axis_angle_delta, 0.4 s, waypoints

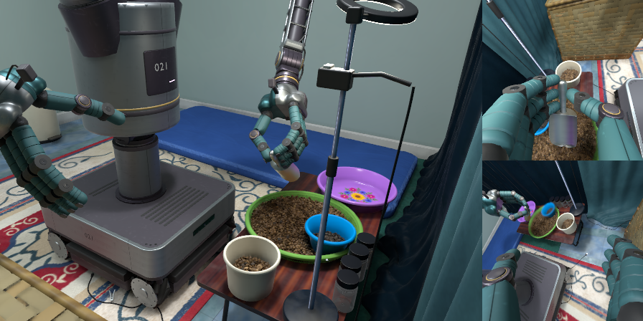R 378 -464 417, 52 53 -67, 32 -85 -42, 202, tips 0 -119 232, 37 116 235, 0 116 235, -37 116 235. L 601 -24 308, 25 -73 -63, -97 -14 -22, 15, tips 0 23 230, 37 -18 234, 0 -20 234, -37 -17 234. Camera 974 -883 724, -45 79 -43, 86 50 2

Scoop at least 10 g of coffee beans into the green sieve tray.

right position: 0.1 0.0 0.0; rotation: -0.60 -0.76 -0.26 0.1; thumb: 0.0 0.0 0.0; index: 0.0 0.0 0.0; middle: 0.0 0.0 0.0; ring: 0.0 0.0 0.0
left position: 1.5 -9.8 1.1; rotation: -0.99 0.09 -0.10 13.6; gripper: 0.1; thumb: 0.0 -1.8 -0.8; index: 0.0 0.9 -0.4; middle: 0.0 1.0 -0.3; ring: 0.0 0.9 -0.3
